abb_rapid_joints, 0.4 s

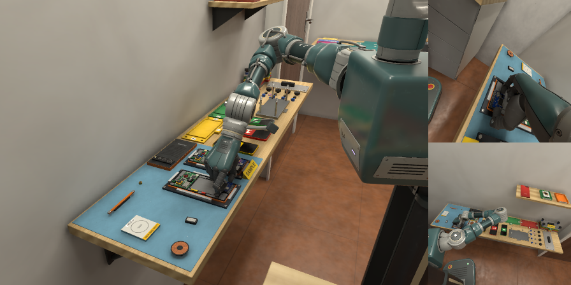R joints 95 64 -121 135 63 -34 14, 364 -87 813, 1 -1 -100, 43 90 0, 22, tips 17 21 107, 17 71 108, 6 45 63, -10 42 56, -22 42 51. Torso joints 619. Base. Camera 332 595 1325, 8 -87 -48, -100 -9 0
MoveAbsJ [95.1,64.2,-120.6,134.6,62.9,-34.2,14.3], vmax, fine, tool0;
g_MoveTo 21.8;
Set_thumb [17.0,21.2,106.6];
Set_index [17.0,71.4,107.6];
Set_middle [6.1,44.6,62.6];
Set_ring [-10.5,42.4,56.0];
Set_little [-22.0,42.0,51.0];
Set_torso [618.8];
Set_base [0.0,0.0,0.0];

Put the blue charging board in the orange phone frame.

MoveAbsJ [94.2,63.7,-120.5,134.1,61.7,-33.9,15.0], vmax, fine, tool0;
g_MoveTo 6.7;
Set_thumb [17.2,22.8,105.9];
Set_index [17.4,69.2,107.2];
Set_middle [6.1,44.1,62.9];
Set_ring [-10.7,42.6,55.6];
Set_little [-21.4,41.2,51.3];
Set_base [0.0,0.1,0.0];
